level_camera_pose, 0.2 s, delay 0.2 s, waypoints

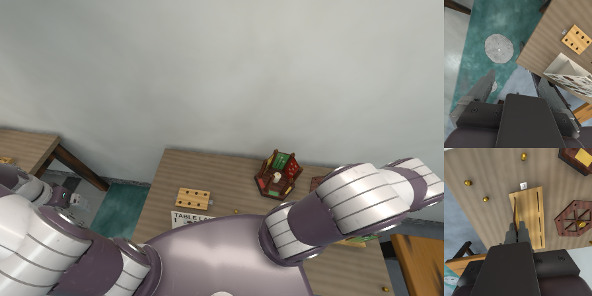R 425 836 169, 1 100 0, 17 -1 99, 8. L -480 608 173, 1 100 -1, 98 0 21, 94. Base. Camera 1015, 0 83 56, 100 0 0
R606709292501600500517499599008 L380652293501600499598500521094 B500500500

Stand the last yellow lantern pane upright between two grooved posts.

R602692304500600501559499581000 L380652293500600500598500521094 B501500500
